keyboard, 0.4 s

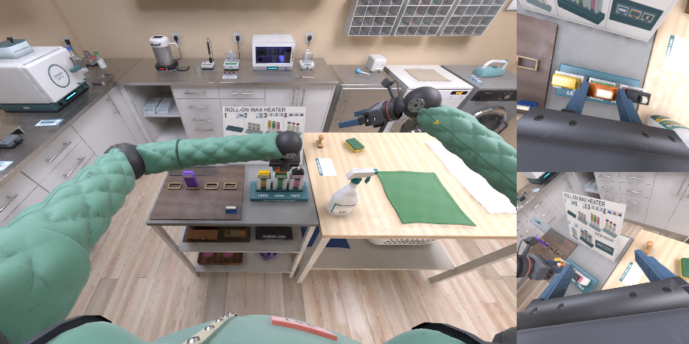R 342 410 633, -58 60 55, 72 6 69, 110. L 95 597 559, 0 93 37, 100 0 -1, 49. Base. Camera 1672, 0 74 67, 100 0 0

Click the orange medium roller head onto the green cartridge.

L> f12 w1 x11
